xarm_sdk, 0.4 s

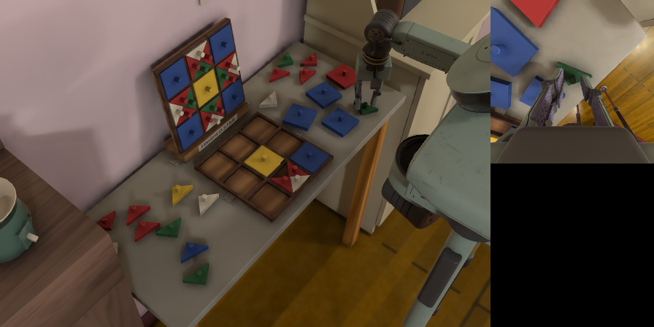R 526 -327 43, 0 0 -100, -81 -58 0, 30. Base. Camera 56 736 1133, 41 -48 -77, -77 -64 -1
arm.set_servo_cartesian([525.9, -326.7, 43.1, -180.0, -0.3, -54.2])
arm.set_gripper_position(215)
base.move(0.0, 0.0, 0.0)

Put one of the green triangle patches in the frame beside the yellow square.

arm.set_servo_cartesian([525.5, -326.8, 36.7, -180.0, -0.3, -54.3])
arm.set_gripper_position(2)
base.move(-0.1, -0.1, 0.0)
